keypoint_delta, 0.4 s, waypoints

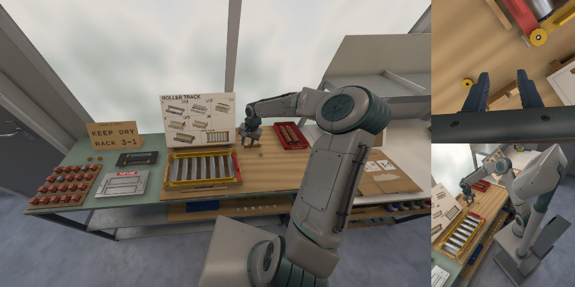R 174 594 530, 0 100 0, -88 0 47, 36. Base. Head 18 48. Camera 734, 0 74 67, 100 0 0

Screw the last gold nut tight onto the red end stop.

R587514512504500547498500454 B500500500
